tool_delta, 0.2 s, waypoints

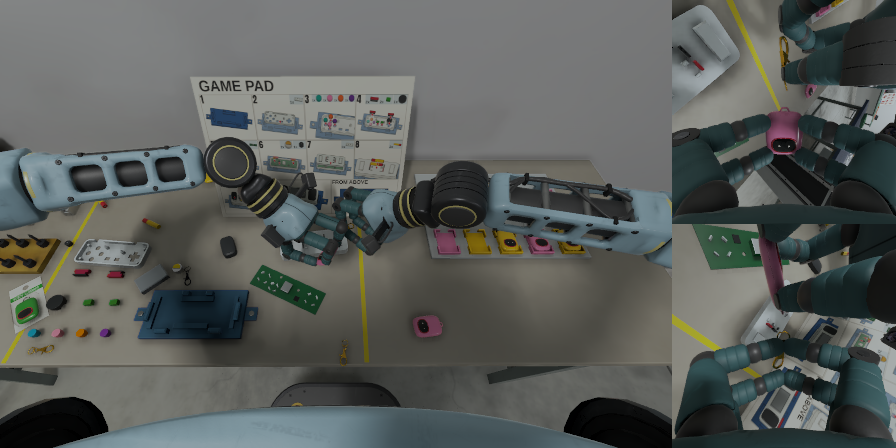R 16 448 296, -66 71 25, -54 -68 49, 0, tips 19 -7 108, 19 7 108, -19 6 109, -19 -6 109. L -8 441 224, 63 71 -31, 64 -70 -30, 22, tips 19 20 107, 19 -19 107, -19 -18 107, -19 18 107. Base. Head 0 56. Camera 1318, 0 83 56, 100 0 0

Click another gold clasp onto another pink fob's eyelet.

R507501500500500500500t500502499i500498499m500497498r500503498 L501501502500501500485t500490493i500515490m500513492r500486491 B500500500 E500500
